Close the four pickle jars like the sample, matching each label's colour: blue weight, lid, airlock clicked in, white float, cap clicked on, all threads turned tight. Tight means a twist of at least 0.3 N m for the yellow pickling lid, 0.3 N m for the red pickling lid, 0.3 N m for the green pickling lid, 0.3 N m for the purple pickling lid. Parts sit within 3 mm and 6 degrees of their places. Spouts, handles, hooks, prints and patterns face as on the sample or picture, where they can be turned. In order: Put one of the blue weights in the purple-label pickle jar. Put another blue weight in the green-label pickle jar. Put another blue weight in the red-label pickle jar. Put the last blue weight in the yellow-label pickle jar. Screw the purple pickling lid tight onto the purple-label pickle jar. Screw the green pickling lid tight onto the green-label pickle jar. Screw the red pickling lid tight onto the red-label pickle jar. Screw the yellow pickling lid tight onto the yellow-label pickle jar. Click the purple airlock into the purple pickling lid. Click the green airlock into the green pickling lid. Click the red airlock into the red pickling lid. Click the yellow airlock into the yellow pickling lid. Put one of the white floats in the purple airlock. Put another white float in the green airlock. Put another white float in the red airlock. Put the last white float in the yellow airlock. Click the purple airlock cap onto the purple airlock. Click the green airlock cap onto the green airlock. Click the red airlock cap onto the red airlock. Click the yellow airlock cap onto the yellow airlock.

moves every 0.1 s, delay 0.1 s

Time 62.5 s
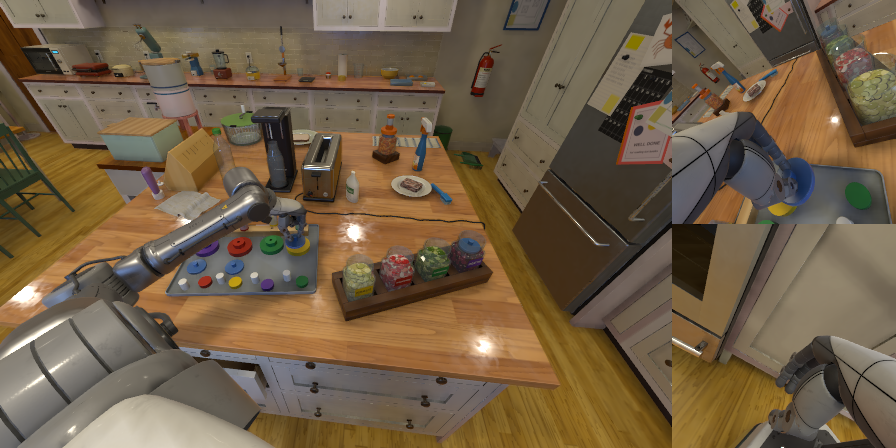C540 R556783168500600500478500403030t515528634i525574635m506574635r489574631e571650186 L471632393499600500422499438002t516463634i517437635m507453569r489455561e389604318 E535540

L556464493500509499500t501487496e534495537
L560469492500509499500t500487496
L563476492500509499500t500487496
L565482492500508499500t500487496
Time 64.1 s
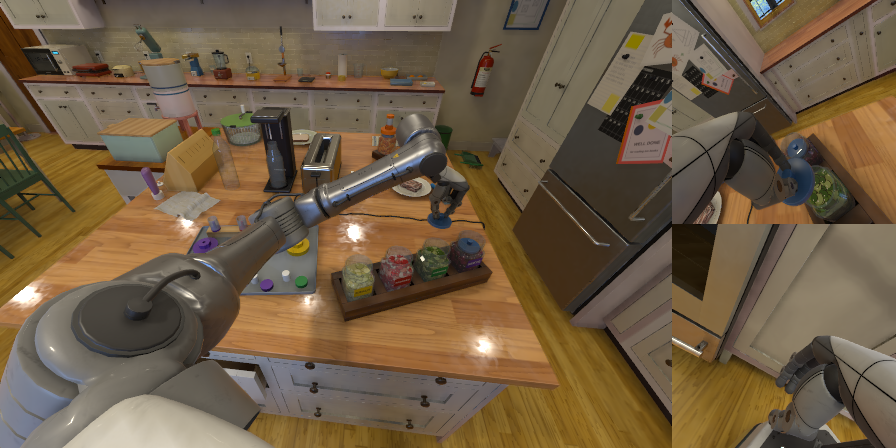C540 R555783167500600500478500403030t515528634i525574635m506574635r489574631e569650186 L570606383499600500402499479003t516463634i517437635m507452568r489453560e468592356 E535540

L502511499t500487496
Lt500487496
L498500500t500487496
Lt500487496
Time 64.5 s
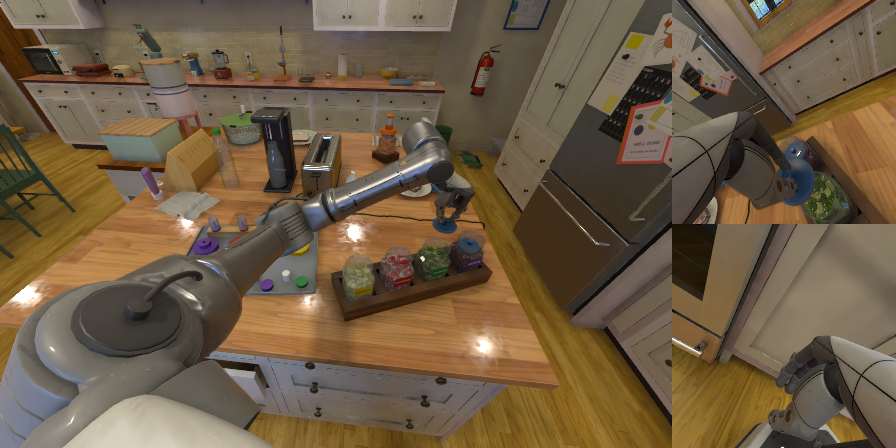C540 R555783167500600500478500402030t515528634i525574635m506574635r489574631e570650186 L572609383500600500402500479003t516463634i517437635m507452568r489453560e471594355 E535540

Lt500487496
Lt500487496
Lt500487496
L498499500t500487496
Lt500487496
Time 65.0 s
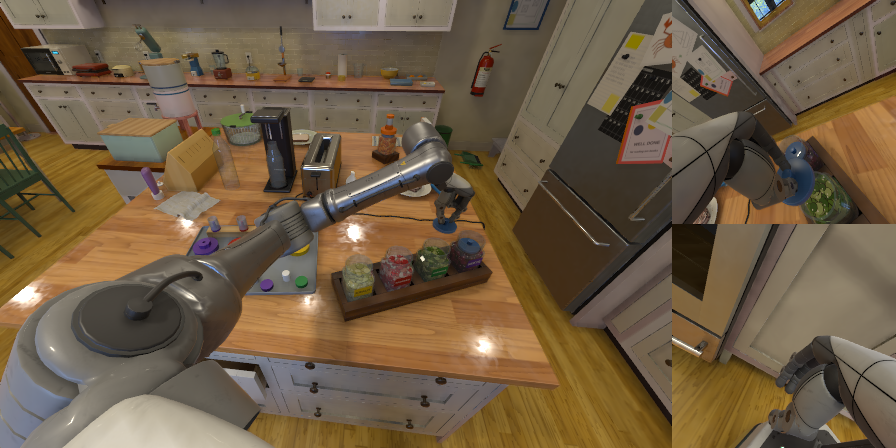C540 R555783167500600500478500403030t515528634i525574635m506574635r489574631e569650186 L572609383500600500402500479003t516463634i517437635m507452568r489453560e471594355 E535540

Lt500487496
Lt500487496
Lt500487496
L499509499t500487496
L499529499t500487496
L499543499t500487496
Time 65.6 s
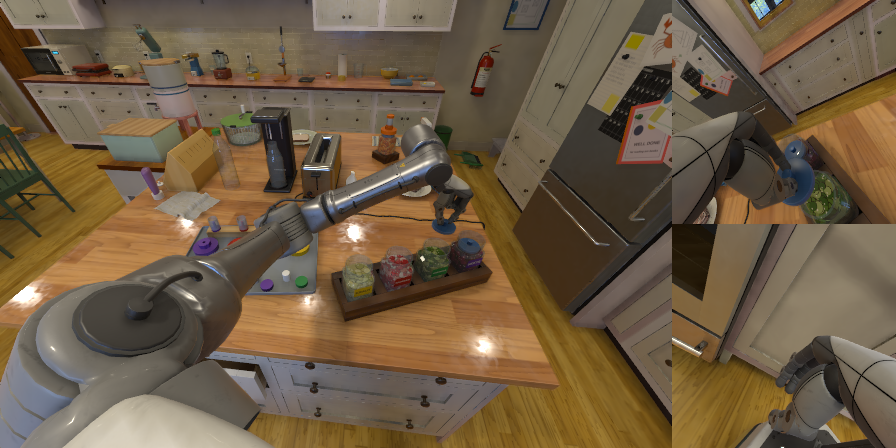C540 R555783167500600500478500402030t515528634i525574635m506574635r489574631e569650186 L572612384500600500402500479003t516463634i517437635m507452568r489453560e470595354 E535540

L499542499t500487496
L499533499500500500500t500487496
L499525498t500487496
L499518498t500487496
